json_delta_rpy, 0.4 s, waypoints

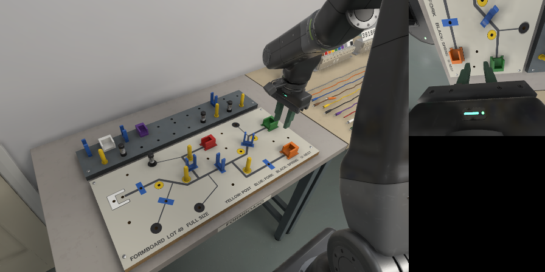R 462 -241 86, 0 0 -100, 100 0 0, 30. Base. Camera 100 306 591, 60 -41 -69, -55 -83 2

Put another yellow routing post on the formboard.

{"arm": {"position": {"x": 163.0, "y": -18.0, "z": -0.7}, "rotation": {"roll": 0.0, "pitch": -0.1, "yaw": 0.0}}, "base": {"forward": 0.1, "left": -0.1, "turn_left": 0.0}}
